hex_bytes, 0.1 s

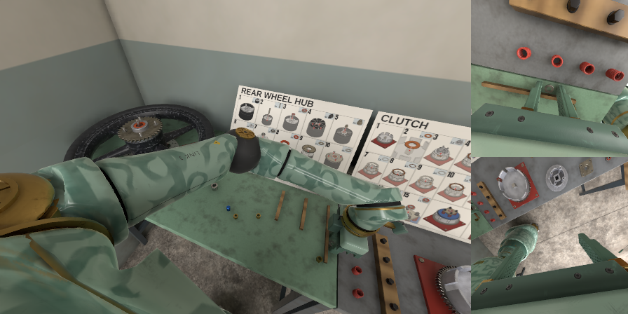R 522 189 -167, 0 100 1, 82 1 -57, 110. L 276 518 180, 0 100 0, -39 0 -92, 30. Base. Head 35 45. Camera 530, 0 71 71, 100 0 0

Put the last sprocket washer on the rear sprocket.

8008008008008008000007FF7F7800800800800BA9800800800800800
